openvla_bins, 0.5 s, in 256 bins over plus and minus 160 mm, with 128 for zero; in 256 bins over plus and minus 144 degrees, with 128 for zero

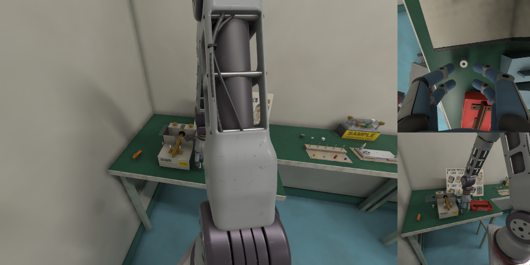R 22 138 721, -1 81 59, 28 -57 78, 33, tips 18 -24 146, 18 25 147, -18 25 146, -18 -25 147. Base. Head -50 37. Camera 1388, 0 -80 -60

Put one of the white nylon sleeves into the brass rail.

127 138 135 128 128 128 30 128 136 128 128 119 128 128 120 128 128 137 128 128 128 128 128 128
